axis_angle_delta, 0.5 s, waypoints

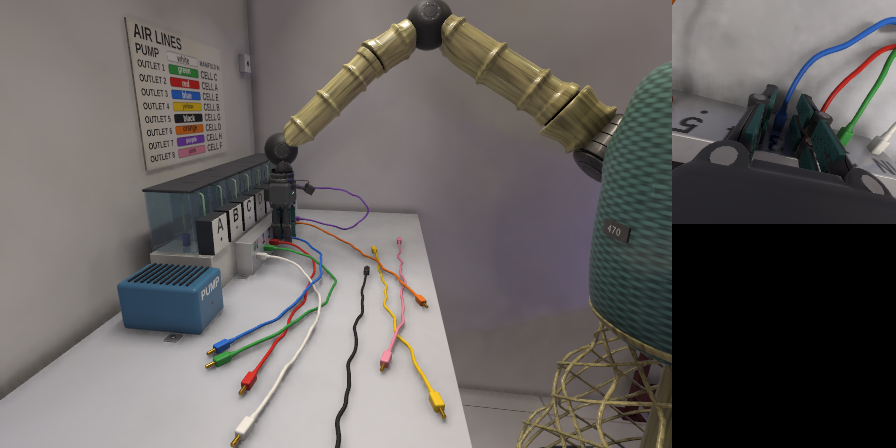R 833 -365 49, 0 0 -100, 15 99 0, 28. Base. Camera 690 628 379, 0 -96 -29, -100 0 1

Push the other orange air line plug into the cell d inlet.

position: -1.5 0.3 2.4; rotation: -0.03 -0.40 0.92 0.5; gripper: 2.8
base: 0.0 0.0 0.0
